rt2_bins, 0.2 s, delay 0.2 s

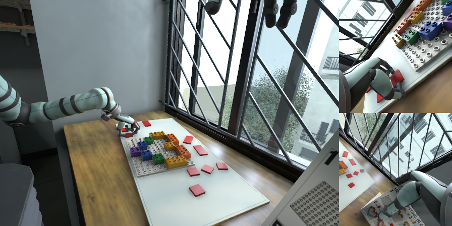R 469 -170 402, 0 0 -100, 100 0 0, 81, tips 13 -10 103, 18 89 104, 3 90 105. L 473 349 6, 0 1 -100, -100 0 0, 16, tips 14 -20 90, 14 -61 90, 5 -38 53. Camera 296 -316 356, 47 82 -33, 88 -48 5

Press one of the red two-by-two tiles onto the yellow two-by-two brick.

0 128 128 128 128 128 128 0 128 128 128 128 128 128 128 128 128 128 128 140 128 128 128 251 128 128 128 128 128 128 128 128 128
